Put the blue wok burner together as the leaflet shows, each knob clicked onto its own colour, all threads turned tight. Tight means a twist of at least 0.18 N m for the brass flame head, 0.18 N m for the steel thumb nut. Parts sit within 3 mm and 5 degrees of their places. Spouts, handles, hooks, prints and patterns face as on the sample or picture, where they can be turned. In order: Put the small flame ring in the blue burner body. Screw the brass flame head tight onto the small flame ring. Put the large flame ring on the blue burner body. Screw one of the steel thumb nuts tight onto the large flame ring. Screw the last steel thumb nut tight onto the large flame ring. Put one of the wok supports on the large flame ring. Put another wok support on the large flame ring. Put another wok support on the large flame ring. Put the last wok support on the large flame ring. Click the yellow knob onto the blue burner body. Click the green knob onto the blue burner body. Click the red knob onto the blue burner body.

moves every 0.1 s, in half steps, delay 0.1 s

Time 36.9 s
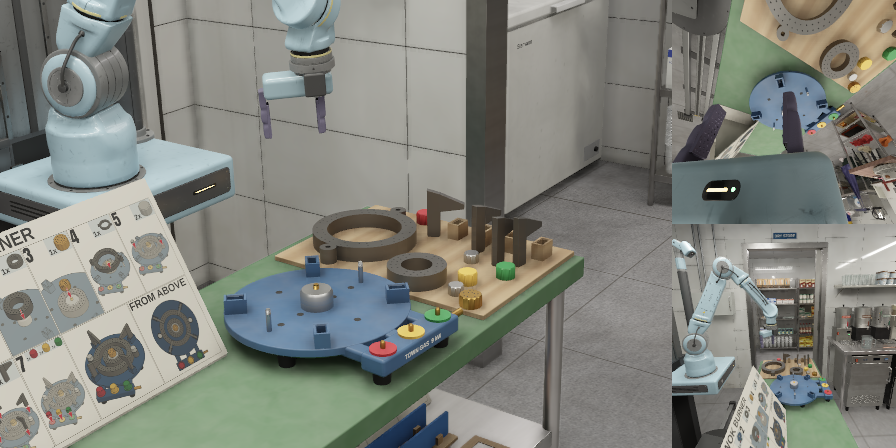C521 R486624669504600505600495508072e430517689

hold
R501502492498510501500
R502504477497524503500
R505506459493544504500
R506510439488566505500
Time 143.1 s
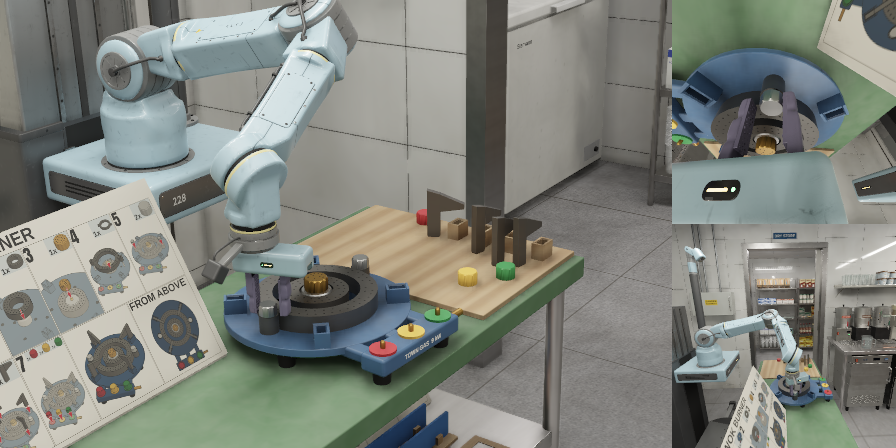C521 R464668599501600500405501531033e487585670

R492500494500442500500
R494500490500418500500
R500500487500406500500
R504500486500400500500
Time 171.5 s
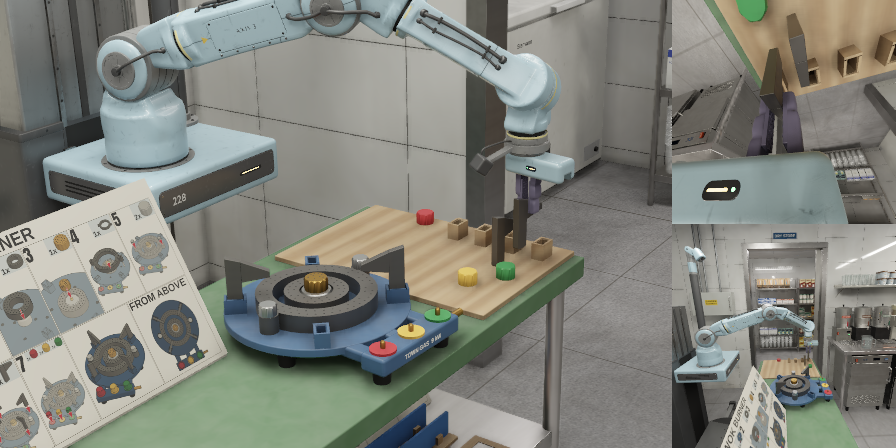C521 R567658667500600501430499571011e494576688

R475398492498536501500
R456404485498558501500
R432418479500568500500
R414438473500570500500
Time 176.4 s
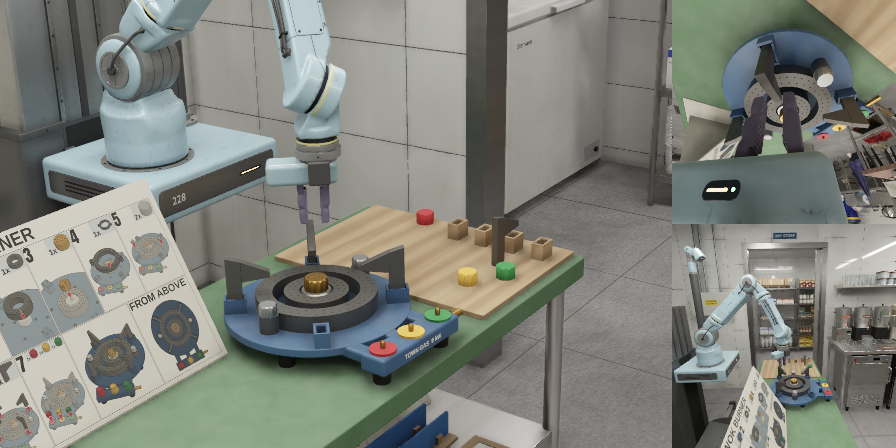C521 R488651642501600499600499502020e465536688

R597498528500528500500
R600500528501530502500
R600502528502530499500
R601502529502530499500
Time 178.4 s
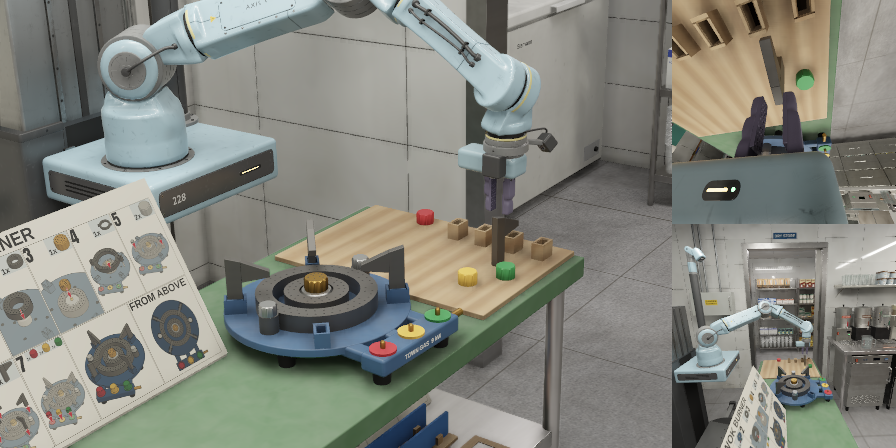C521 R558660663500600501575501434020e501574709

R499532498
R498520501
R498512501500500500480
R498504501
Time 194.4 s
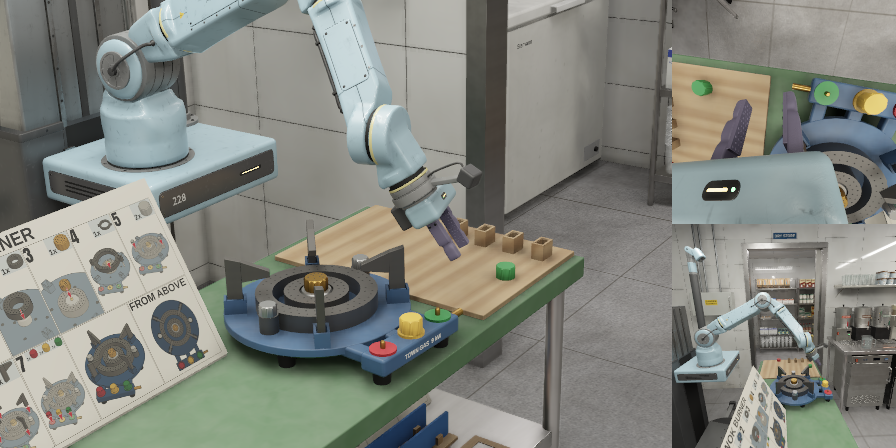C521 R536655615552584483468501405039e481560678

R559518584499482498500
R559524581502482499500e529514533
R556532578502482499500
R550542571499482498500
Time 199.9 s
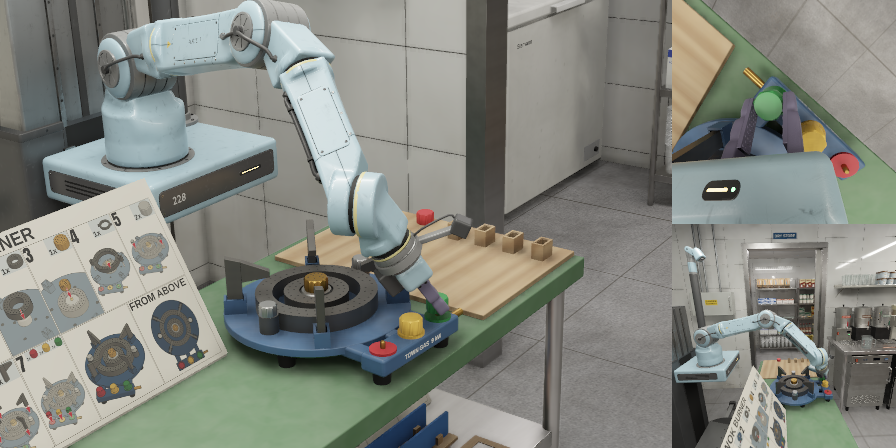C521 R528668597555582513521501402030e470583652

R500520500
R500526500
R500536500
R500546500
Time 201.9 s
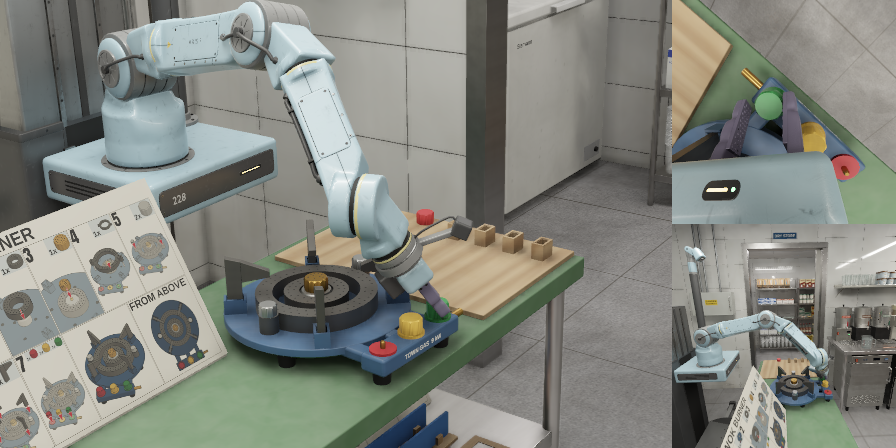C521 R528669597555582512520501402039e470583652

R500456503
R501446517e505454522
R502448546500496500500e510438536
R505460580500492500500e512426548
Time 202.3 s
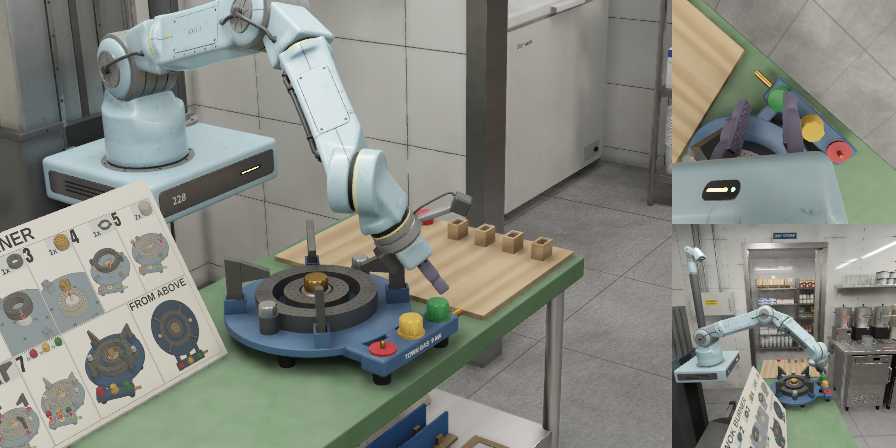C521 R528659599555582512521501402039e470577655

R506476600500488503500e509426553
R507486607498484504500e509436553
R508492611498484504500
R505494611500484503500
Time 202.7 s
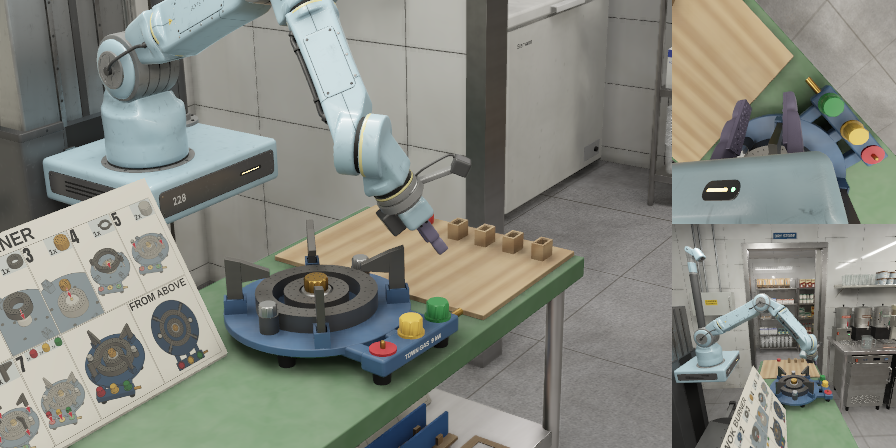C521 R530654620553583516530500405039e472561665

R506496608500484503500
R506500608500482503500
R507500610500482503500
R507502607501484502500
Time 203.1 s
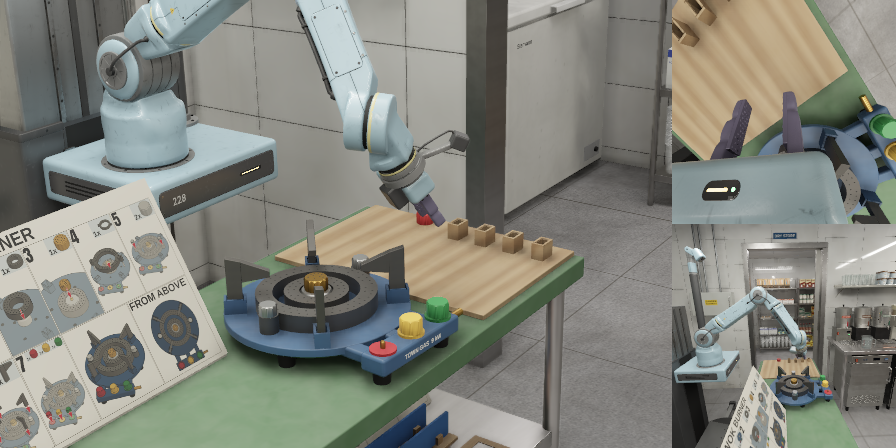C521 R531653644549584522542500409039e473551676

R507504610501484502500
R506506608498484501500
R505506611500482500500
R506506608501482502500
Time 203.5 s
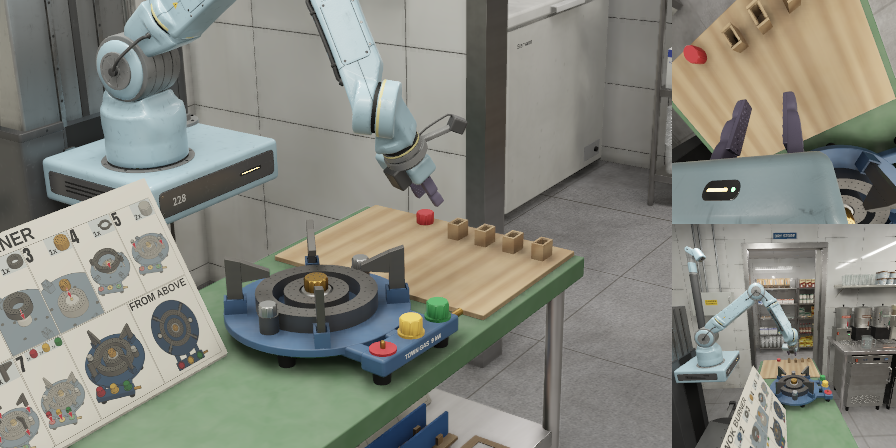C521 R532654668545585527552500415039e474545686

R506512608501482502500
R507516610500484500500
R505520604500484500500
R506528605502482499500
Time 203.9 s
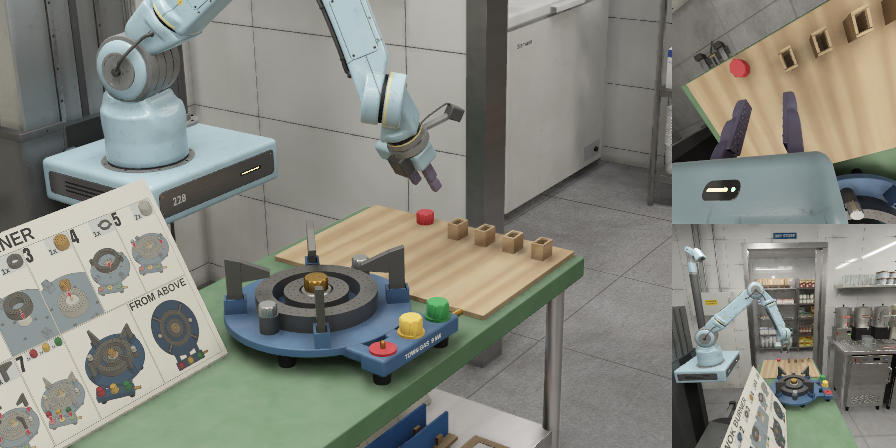C521 R533657691541585533563500422039e477543694

R507542591502484499500
R503556566500490500500
R502558540500494500500
R500550518
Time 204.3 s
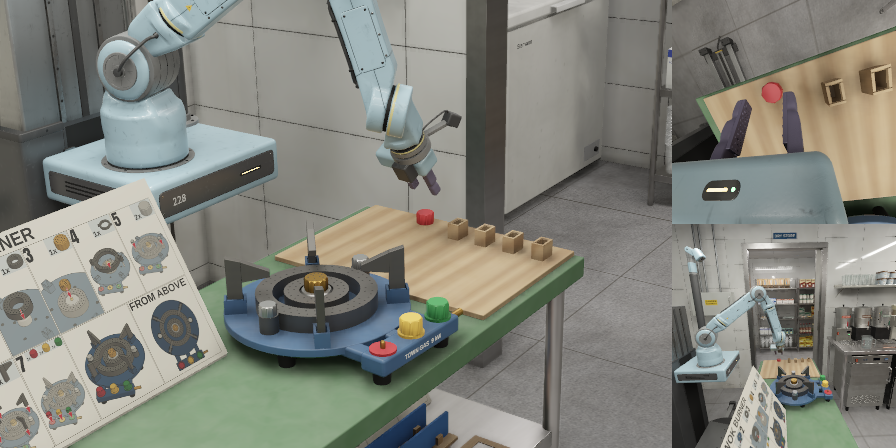C521 R534667709538585537570500429039e482547698

R500532503
hold
R500502500
hold
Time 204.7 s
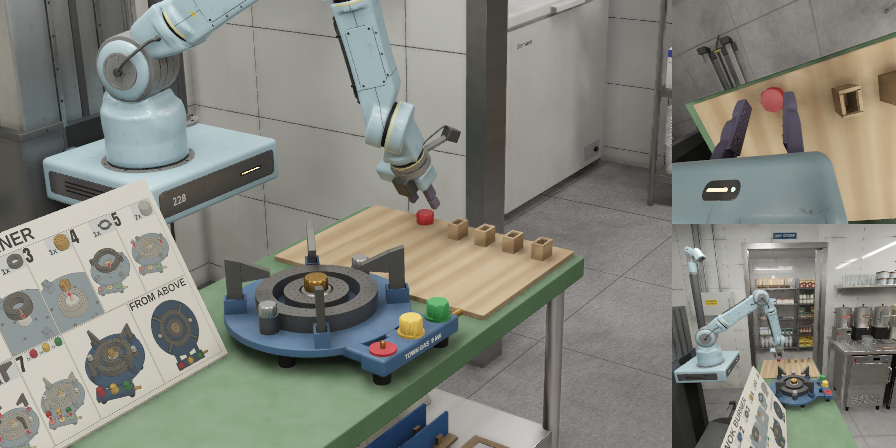C521 R534672710538585538570500429039e486553696

hold
R500512500
R500526500
R500530500
R500526500
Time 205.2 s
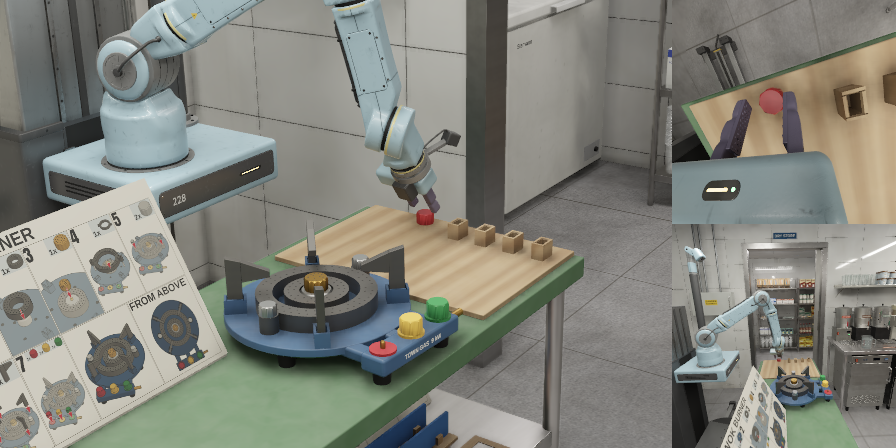C521 R534675710538585538570500429039e487555696

R500518500
R500512500501500502461
R498504501
R497500503
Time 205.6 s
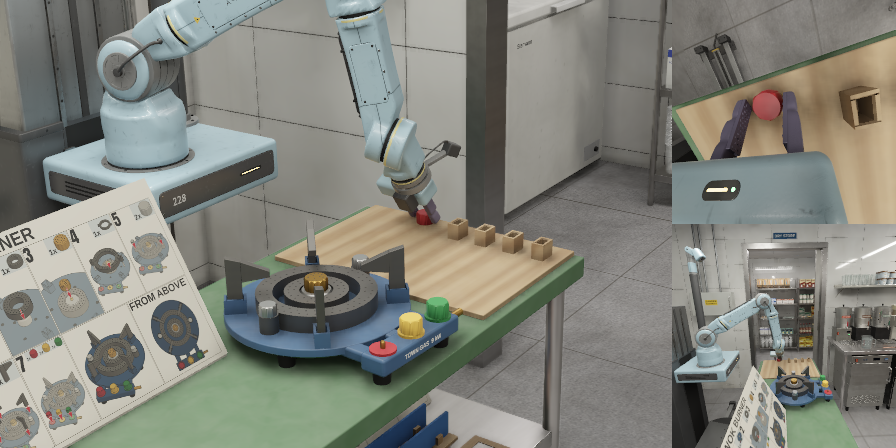C521 R534679710538585538570501429039e489559695

hold
hold
hold
hold
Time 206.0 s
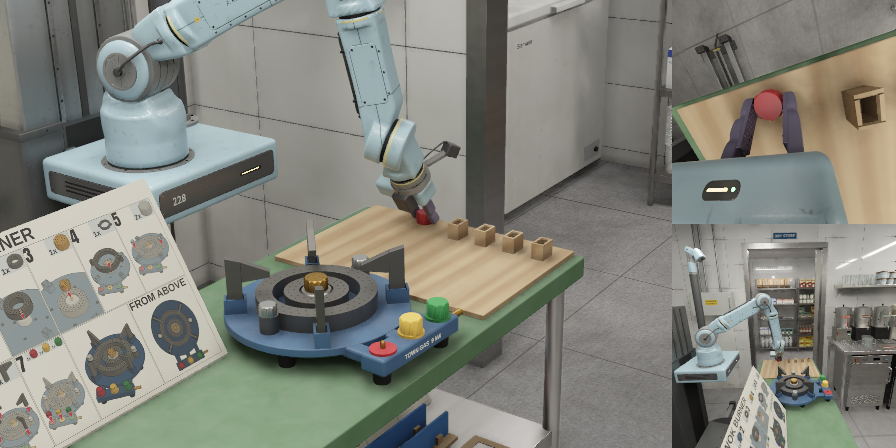C521 R534679710537585538570501429030e489559695

hold
R500482500
R500460500
R499432496
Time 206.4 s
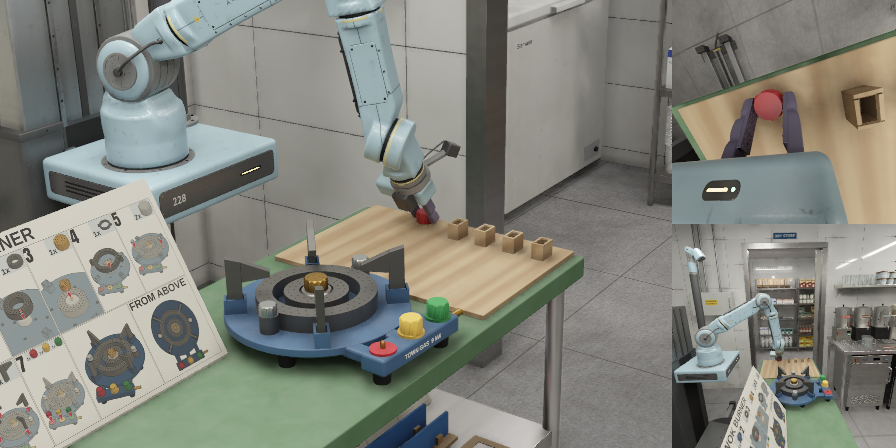C521 R534678710537585538570501429030e488558695

R497414487500502500500
R492410462499518508500
R485418436497534518500
R481434413497544521500
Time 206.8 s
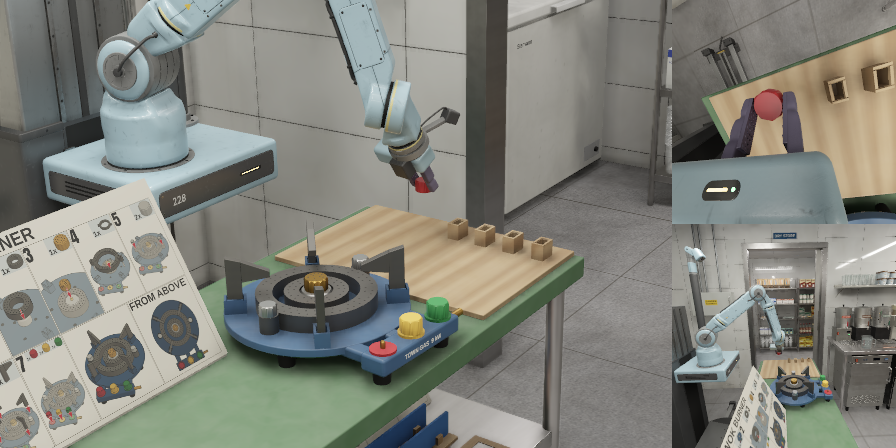C521 R533661707537585536567502426030e480544699

R477452399496548520500
R476466392494548518500
R475476390495548515500
R475482387493550514500
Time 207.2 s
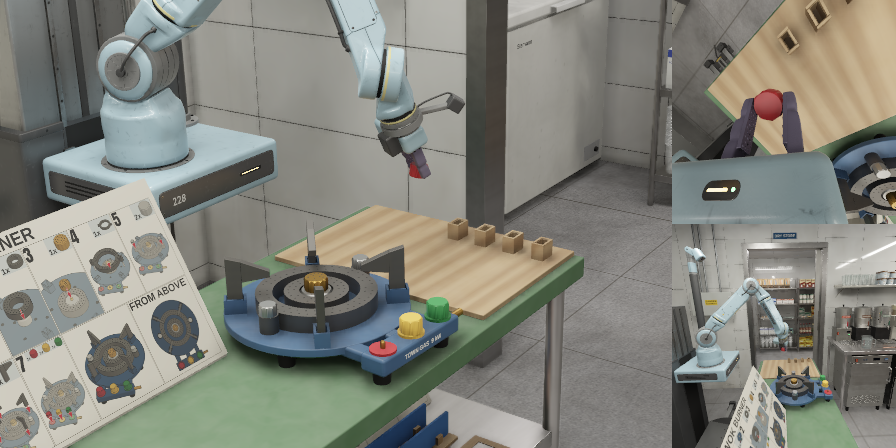C521 R528650686534592521538508408030e475536705

R474486386495552512500
R474488386493550511500
R475492387492550509500
R475494387491550505500
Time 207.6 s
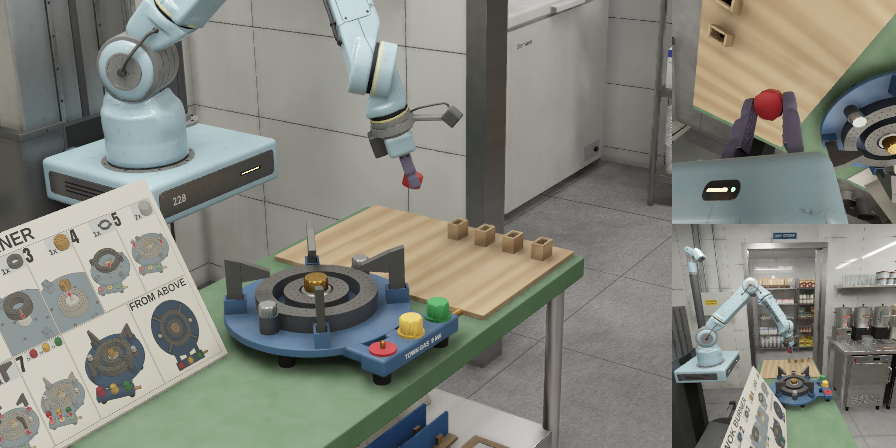C521 R522647661530595506500506400030e476538704

R475496387491550502500
R472498384490552501500
R472500387490550501500
R473502389490548498500
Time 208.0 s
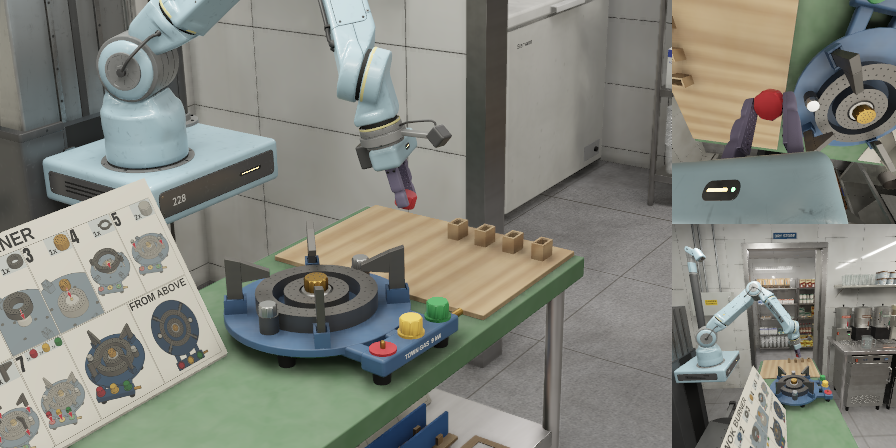C521 R517646637526596489463499407030e480544700

R474504386489550496500
R474508386488550492500
R474510386487550490500
R474514386487548490500
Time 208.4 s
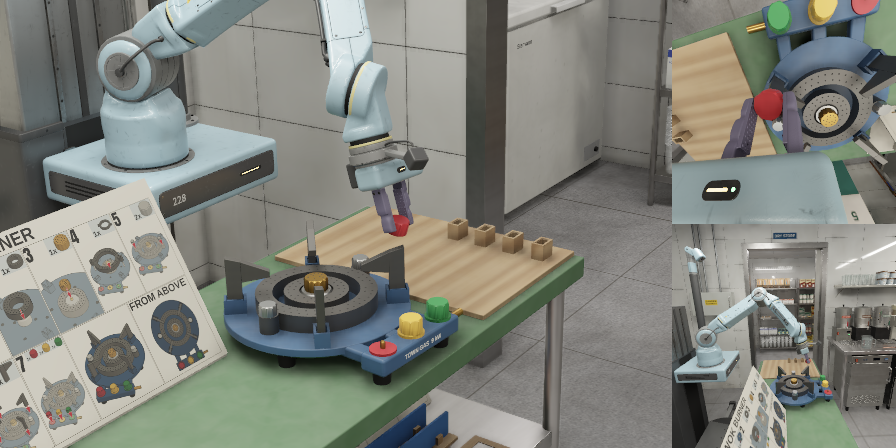C521 R511646612522594473431495427030e485554693

R476520389487546488500
R475530390484548485500
R476540397486544483500
R482554423490532488500
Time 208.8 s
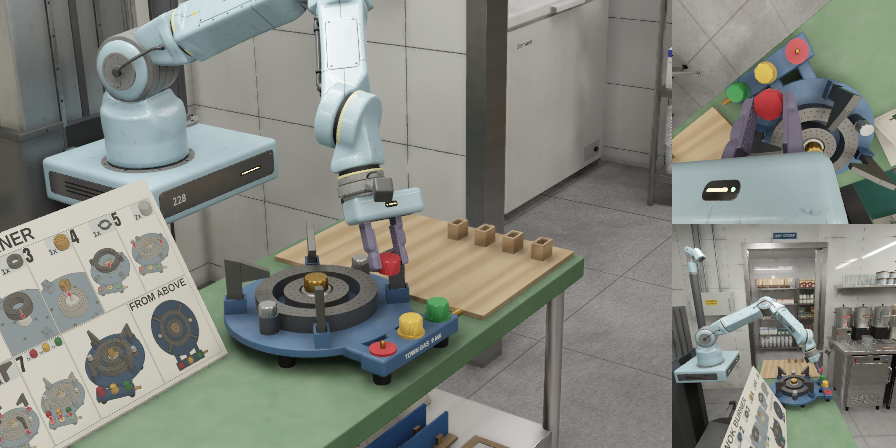C521 R506651588517589457410497458030e488569682

R487566448492520491500
R494562474493510495500
R498546491
R500524500500500500500
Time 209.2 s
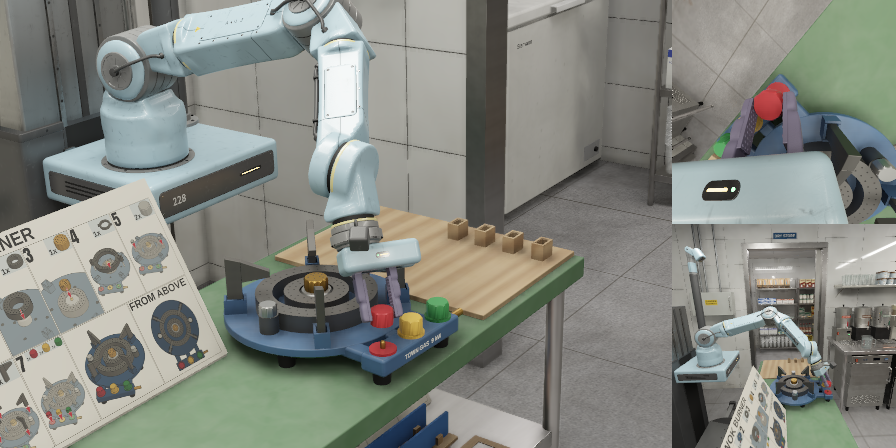C521 R503663575514585449403501474030e489583674

hold
R501502502
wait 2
R500500500
R500502500
R500508500
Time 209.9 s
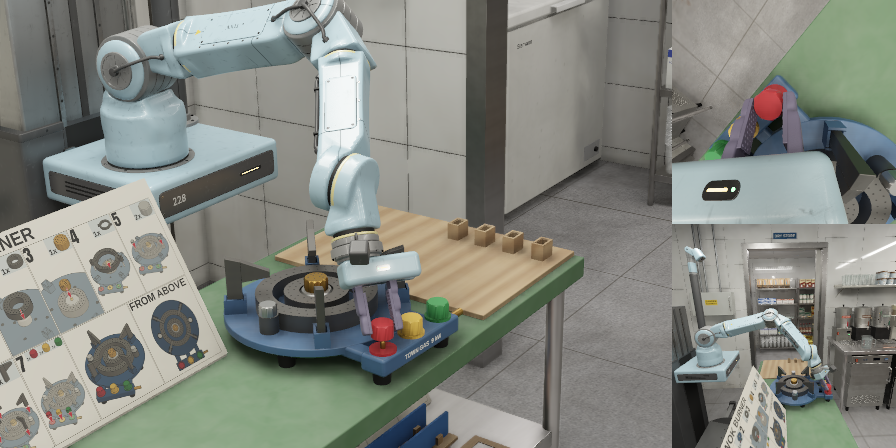C521 R503666575514585449403501474030e489585673

R500512500
R500512500
R500510500
R500510500
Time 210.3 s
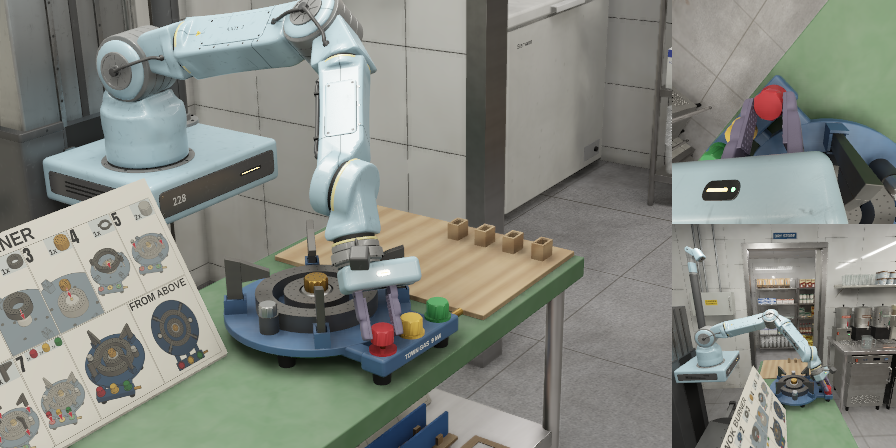C521 R503668575514585449403501474030e489586672

R500514500
R500520500
R500522500
R498532501
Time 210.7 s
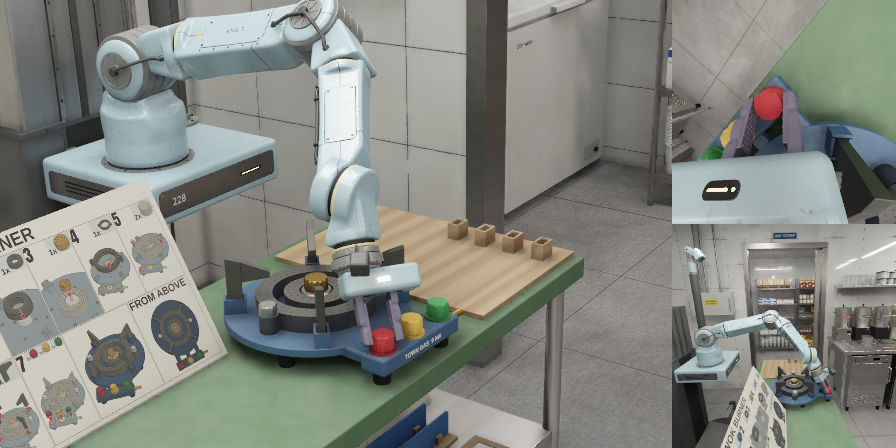C521 R503670575515584449403501474030e489587672

R498542501
R498550501
R498554501
R498554501
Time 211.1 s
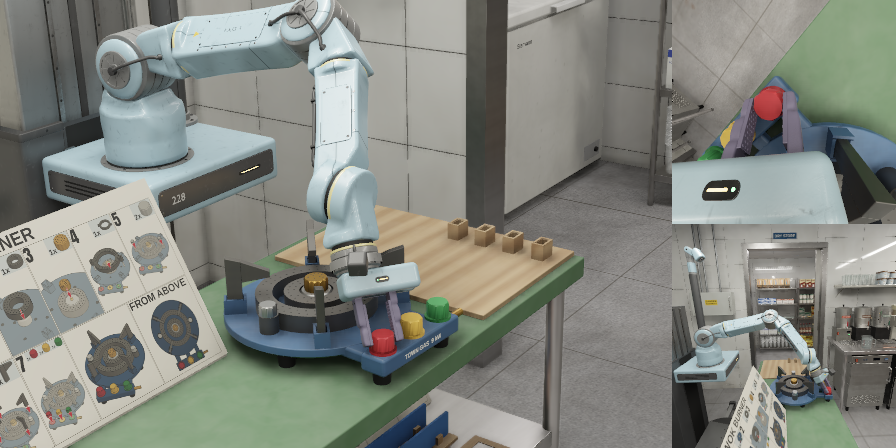C521 R503670575517583447403503474030e488586671

hold
hold
R498536501
R498520501
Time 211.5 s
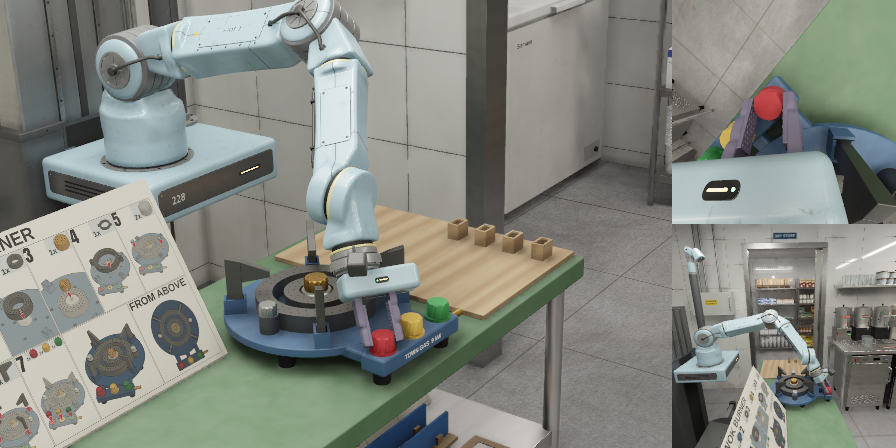C521 R503670575517583447403503474030e488586671

R498506501
R498498501
R498496501
hold
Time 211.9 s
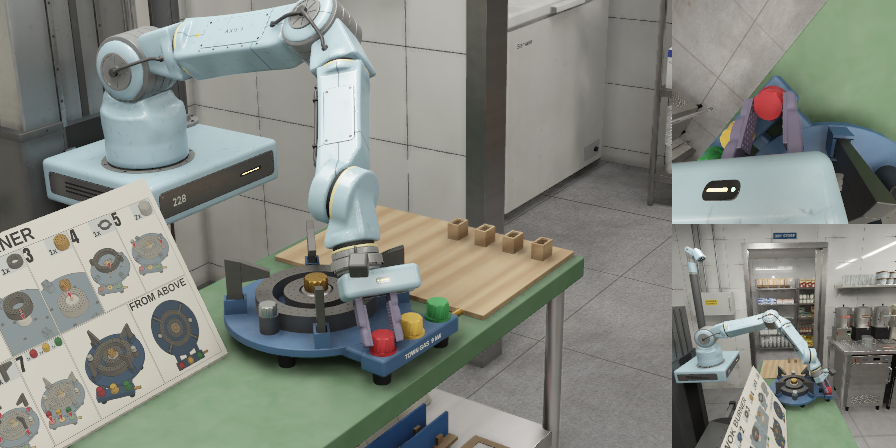C521 R503670575515584449403502474030e488587672

hold
R498494501501500502510
R498494501501500502509
R501498502
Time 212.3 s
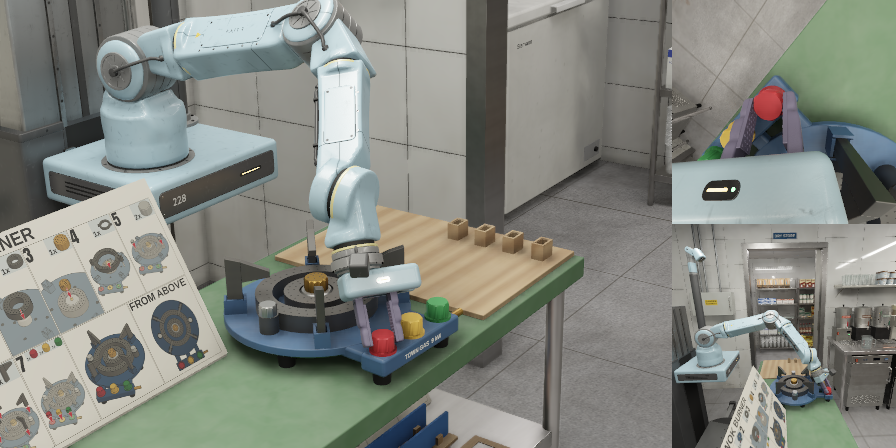C521 R503670575515585449403502474034e488586672

hold
R500494500
R496476498
R496452501501494502500
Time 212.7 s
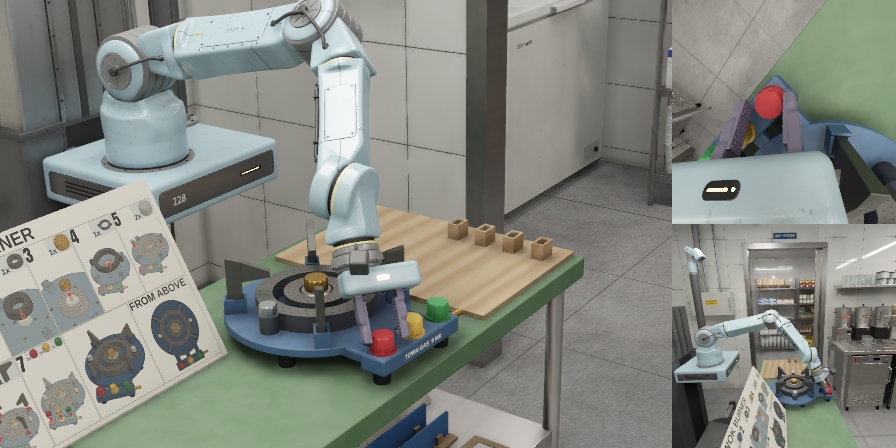C521 R503669575514585449403501474039e489586672

R500430503505486503500
R509416511510480505500
R517404520514472507500e485442513
R527408535514470507521
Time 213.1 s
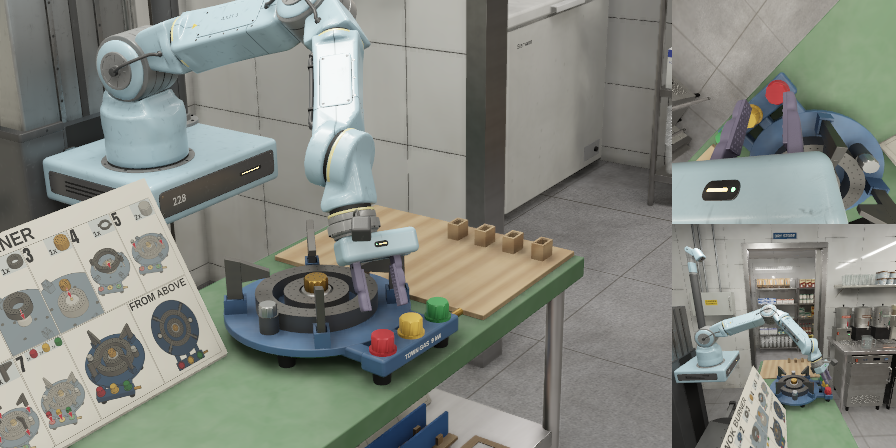C521 R503655576517587454406500466039e486577673

R537428547512472505500
R540460547511476504500
R532488538507482502500
R519504523504490502500
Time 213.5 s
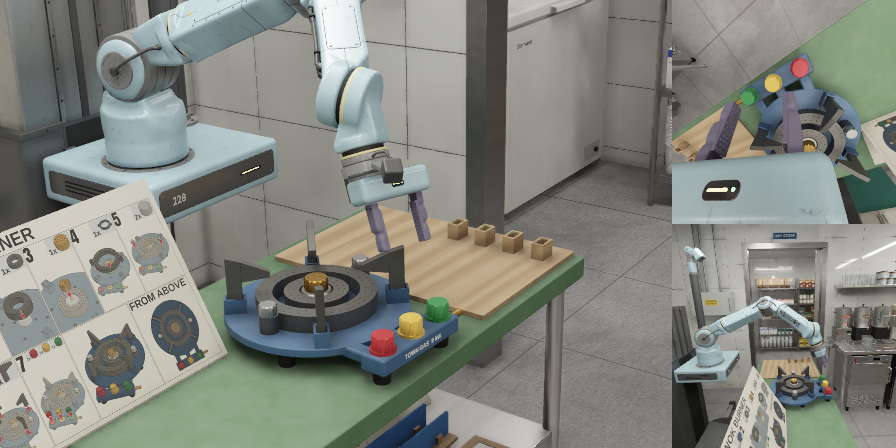C521 R510639585522591466415500447059e484566678

hold
R501502502
hold
hold
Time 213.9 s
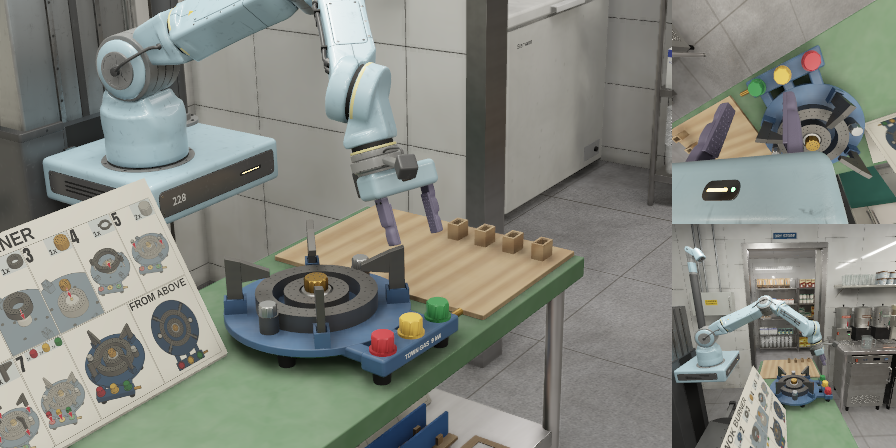C521 R513640588523592469418501443060e485565679

hold
hold
hold
hold
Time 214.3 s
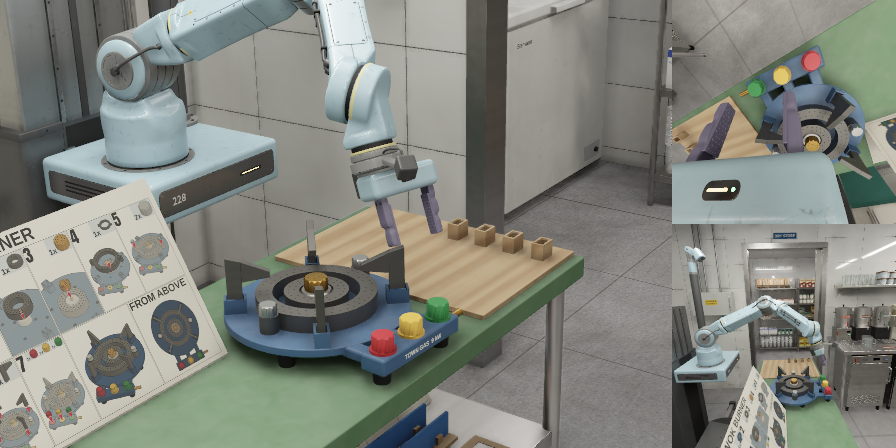C521 R513640588523592469418501443060e485565679

hold
hold
hold
hold
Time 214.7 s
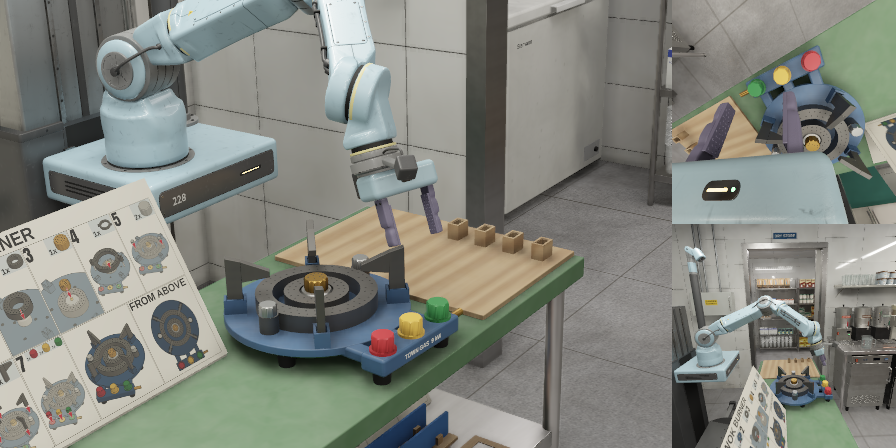C521 R513640588523592469418501443060e485565679

done
